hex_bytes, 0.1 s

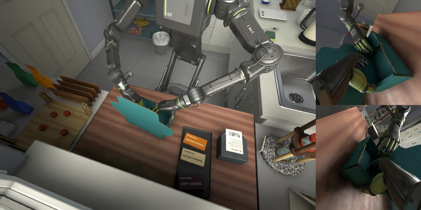R -135 724 451, -2 92 -39, 87 -18 -47, 46, tips 15 15 125, 21 78 125, 4 73 125, -12 72 122, -27 74 109. L 14 679 371, -28 88 -38, 91 11 -41, 69, tips 15 -5 124, 21 -89 125, 4 -89 125, -13 -89 122, -28 -91 109. Base. Camera 770, -1 83 55, 100 1 0

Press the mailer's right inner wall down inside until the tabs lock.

7E87F18468627927D7CD78008407F78007DA8008007E9800800800800800800800800800800800800800472800800800800800800800800800800800800800800800800800800
